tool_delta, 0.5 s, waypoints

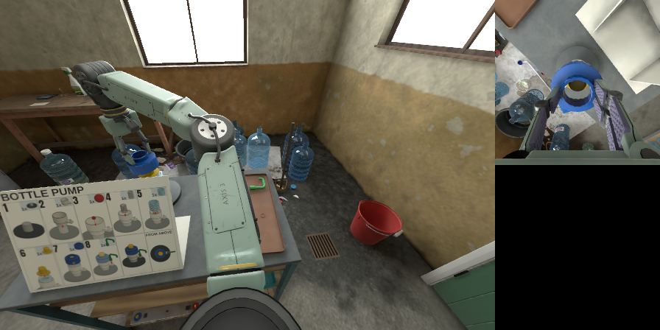R -389 349 475, 0 100 0, -57 0 -82, 55. Base. Camera 585, 0 65 76, 100 0 0

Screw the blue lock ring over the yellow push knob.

R500500553500500500488 B500500500
